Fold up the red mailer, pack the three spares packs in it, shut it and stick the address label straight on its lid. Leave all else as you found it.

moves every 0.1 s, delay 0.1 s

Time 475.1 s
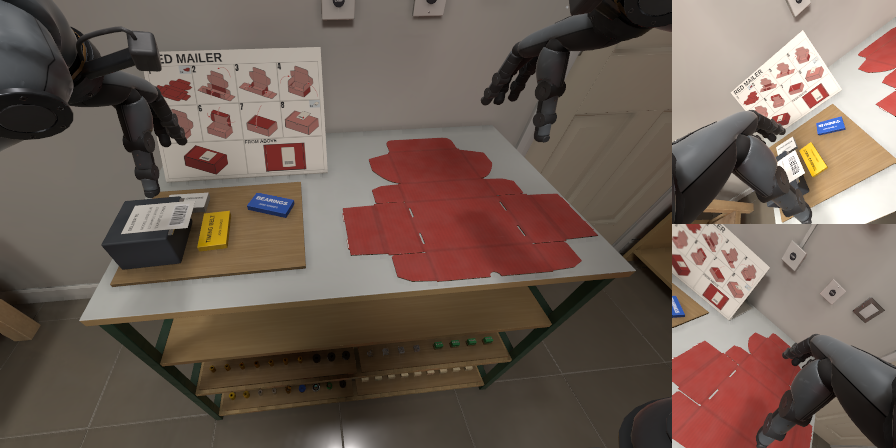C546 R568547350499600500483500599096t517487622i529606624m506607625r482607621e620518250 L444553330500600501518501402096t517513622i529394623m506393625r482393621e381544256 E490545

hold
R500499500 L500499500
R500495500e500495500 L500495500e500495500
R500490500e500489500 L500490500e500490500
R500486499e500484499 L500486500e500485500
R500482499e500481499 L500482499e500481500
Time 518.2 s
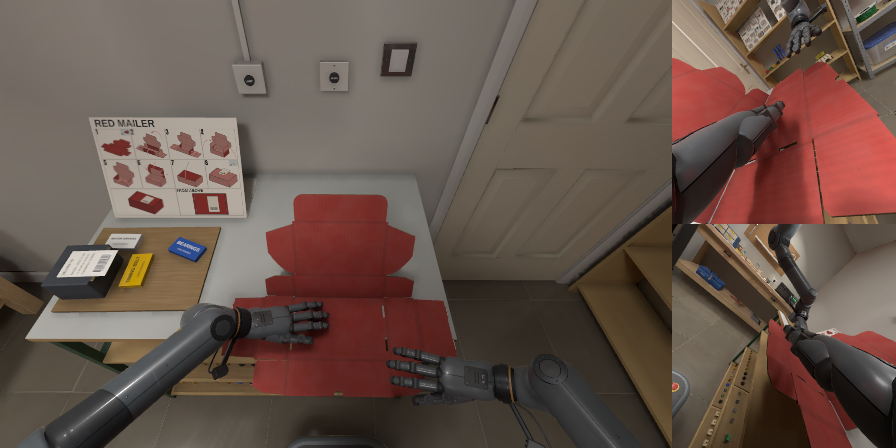C550 R547675277463591518410460519028t558603574i533643597m506652602r478644597e600597192 L473681310523597506407523473027t558397574i533357596m506350604r478356597e400606230 E500550

R465512465496504502500 L492500512499509500500
R465513465497504502500 L492499512499508500500
R465513466497504502500 L492499512500508500500
R465514468496504502500 L492500511500508500500
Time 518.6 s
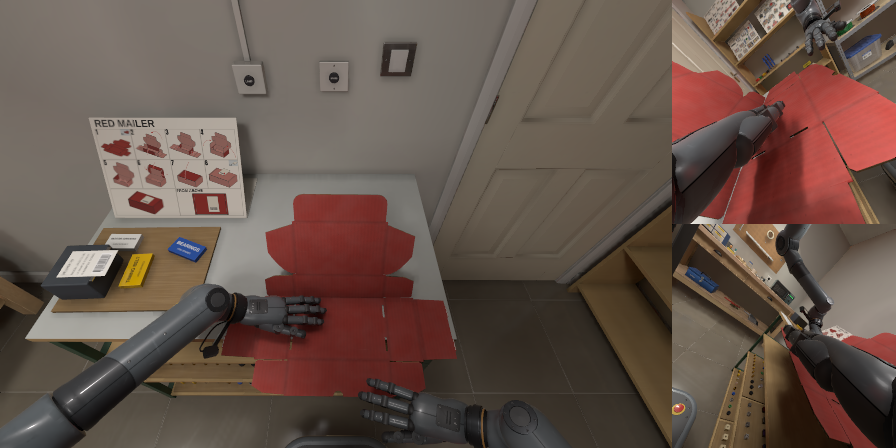C550 R532680262461591515413459526028t558603574i533643597m506652602r478644597e592595183 L469680315523597503404523485028t558397574i533357596m506347601r478356597e400606239 E500550

R465516472497504502500 L493500512500508499500
R464522481498503501500 L493500512500508500500
R463528491 L492500512500508500500
R463530501 L494506509500506500500
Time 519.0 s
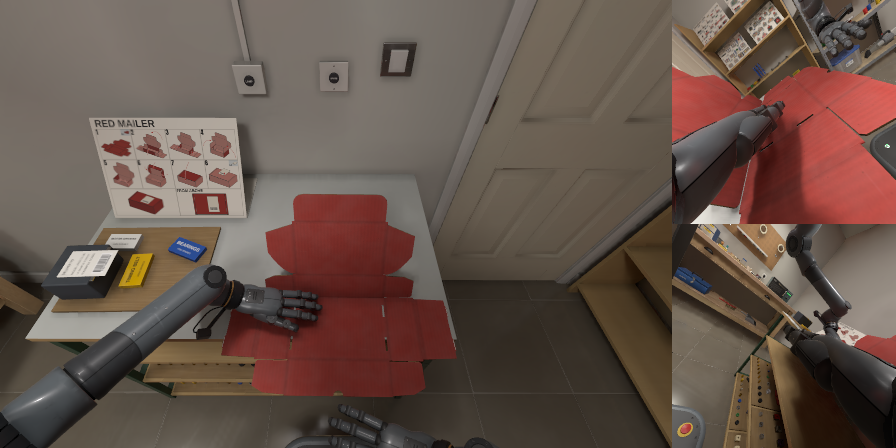C550 R516690254461591514415458531028t558603574i533643597m506652602r478644597e583599181 L466680320524597500403524497028t558397574i533357596m506347601r478356597e402605247 E500550

R466528508e476524517 L497515504
R470521519e478523520 L500522501
R477510534e484523526 L500524500
R486503534e490518523 L500519499m500500501
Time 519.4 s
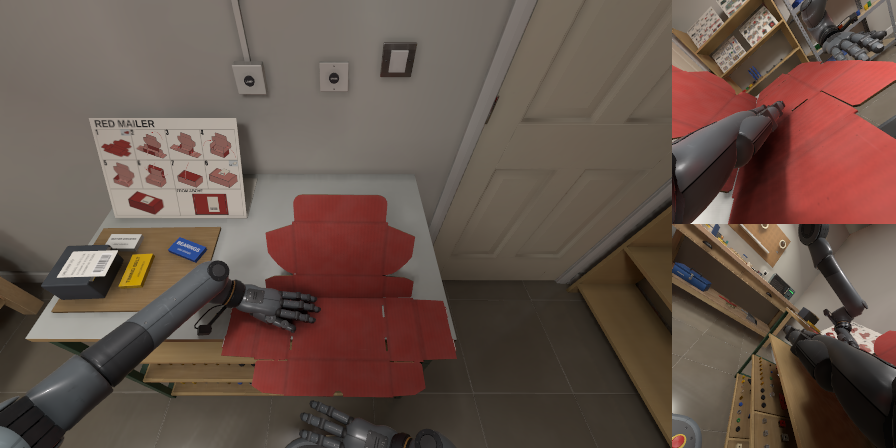C550 R503699262461591514415458531028t558603574i533643597m506652602r478644597e574609191 L466687322526597500403526500031t558397574i534355594m506344597r478353594e406607251 E500550

R494501518 L500514498m500504505r500502502
R499500505r500499501 Lm500506508
Rr500501500 Lr501504505
Lm500508510r501504506
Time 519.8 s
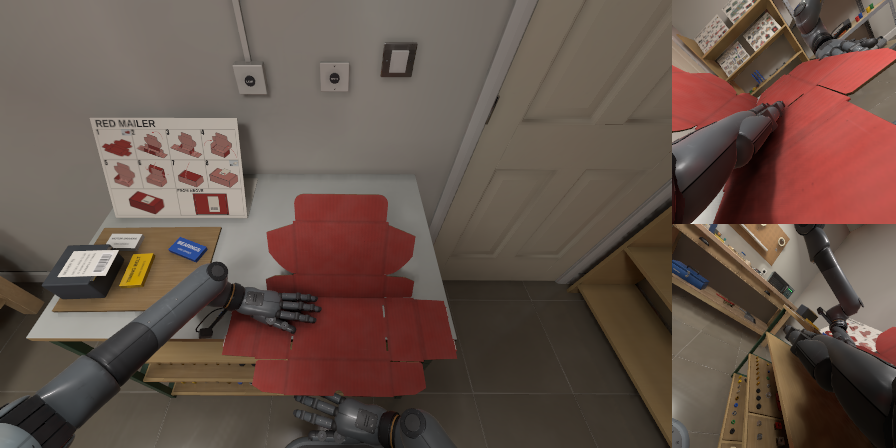C550 R501699267461591514415458531028t558603574i533643597m506652602r478644597e573611193 L466689322529596501404529500033t558397574i534353591m506342595r478352592e407608251 E500550

Li499505506m500508511r501507508
R500498500r500499501 Li499506507m500507509r501506507
R500489496500501500500 Li499506508m500508510r501506507
R500479492499502499500 L499509499r501507508
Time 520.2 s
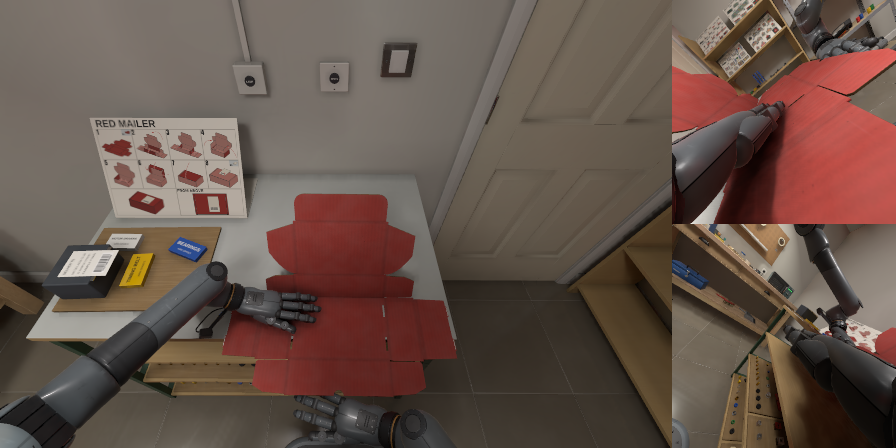C550 R501697266461591514415458532028t558603574i533643597m506652602r478644598e573610191 L466688322530596501404530500032t558397574i534354593m506343596r478353593e407608250 E500550

R500472495499501498500r500499500 L499509499498500507500i499507508m500508510
R500470501499500497500r500500499e494489483 Li499508509m500509510r501508509
R501470508499500496500r500502498 Li499509510m500509511r501508509
R502471515499500495500r500503496 L498512498m500510510
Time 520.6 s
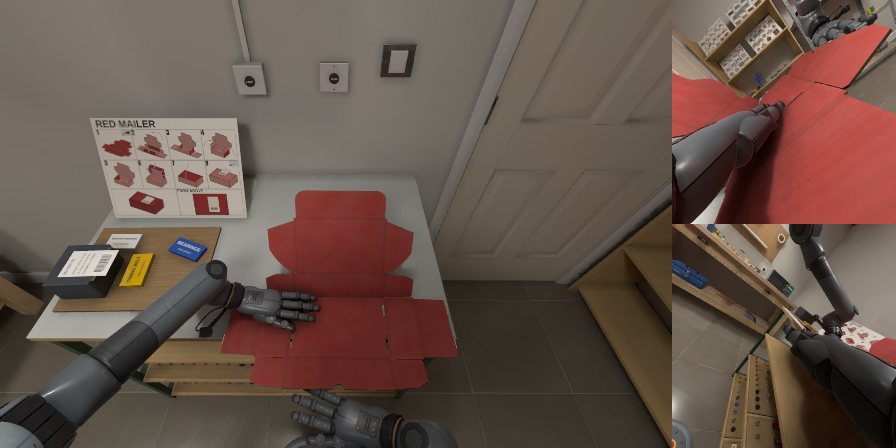C550 R501685265465593513413463533028t558603574i533643597m506652602r478642600e571606185 L466688323531595501405531500031t558397574i534354593m506344598r478355596e407608251 E500550

R502474521498500496500r500504496 Li499510511m500510511
R501478525498501496500 Li499510511
R502484529498501495500r500503496e487511511 Li499510511m500512512r501507507
R502488533498501496500r500503496 Li499510511m500512512
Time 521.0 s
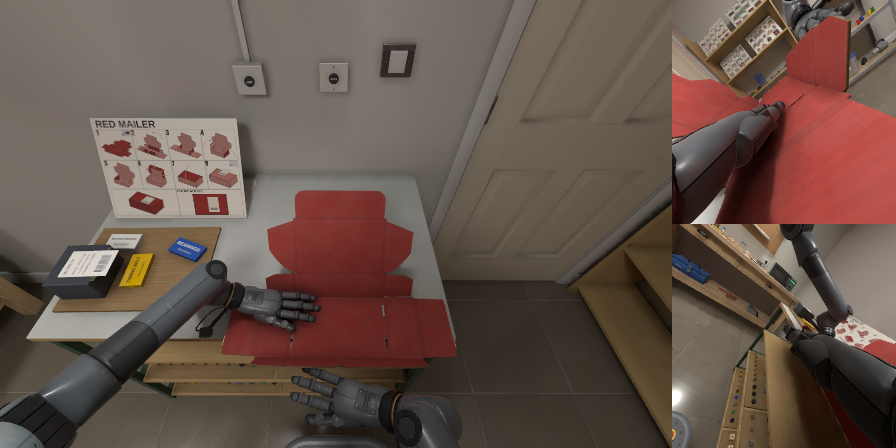C550 R502677274472596510411471534028t558603574i533643597m506652602r478642601e567608187 L466688323531595501405531500030t558397574i533356595m506345599r478356597e407608251 E500550

R502495535499501496500r500504494e503517526 Li499510510m500512512
R502501534499501496500r499506492e507516529 Lm500512511
R502505527498501497500 Lm500512512r501506507
R501508519498501498500r499506492 Lr501506507
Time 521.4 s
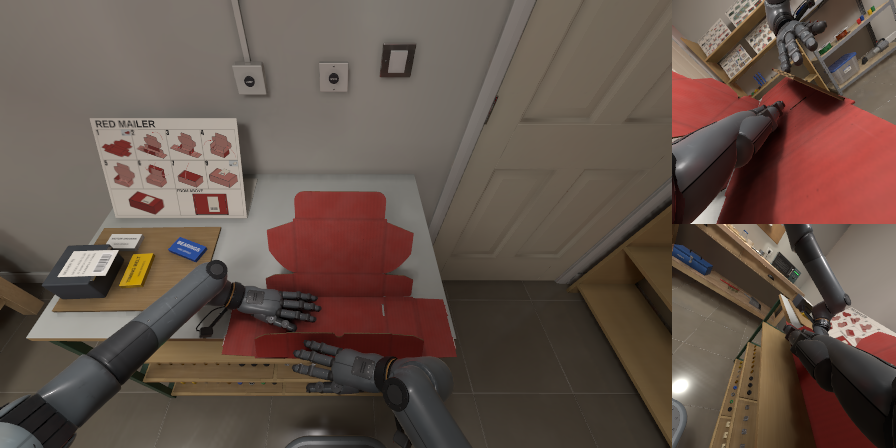C550 R503676286478597508409476534028t558603574i533643597m506652602r478643599e568614197 L466687323531595501405531500028t558397574i533358597m506347601r478356598e407608251 E500550

R501510515499501498500r499505492 Lm500513512r501506506
R501510513499502497500r500504493 Lm500512512
R501507511r500503494 Li499508508m500512512
Rr500502495 Lm500512512r501505505
